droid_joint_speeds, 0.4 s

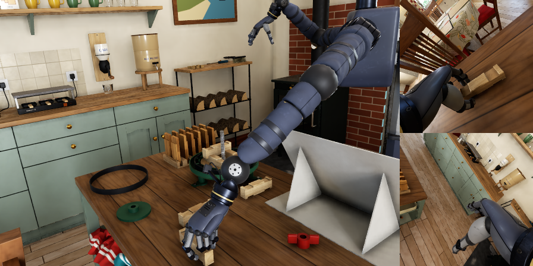R joints 80 57 -43 108 -111 102 -141, 530 -302 489, 0 0 -100, 100 0 0, 96, tips 15 -12 123, 21 106 124, 4 106 125, -13 107 122, -28 104 102. L joints 41 72 -90 40 86 -18 46, 385 795 32, 0 0 -100, -51 -86 0, 42, tips 15 -18 124, 24 -75 125, 6 -75 125, -10 -40 66, -22 -39 59. Torso joints 787. Base. Camera 62 1389 560, 44 -85 -30, -90 -44 -7

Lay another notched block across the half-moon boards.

[0.00, 0.00, 0.00, 0.00, 0.00, 0.00, 0.00, 0.00, 0.000, 0.000, 0.000, 0.000, 0.000, 0.000, 0.000, 0.000, 0.000, 0.000, 0.000, 0.000, 0.000, 0.000, 0.000, -0.01, -0.01, 0.00, -0.01, 0.01, 0.01, -0.01, 0.91, 0.000, -0.032, 0.000, 0.000, 0.033, 0.000, 0.000, 0.033, 0.001, 0.000, 0.000, 0.000, 0.000, 0.000, 0.000, 0.000, 0.000, 0.000, 0.000]
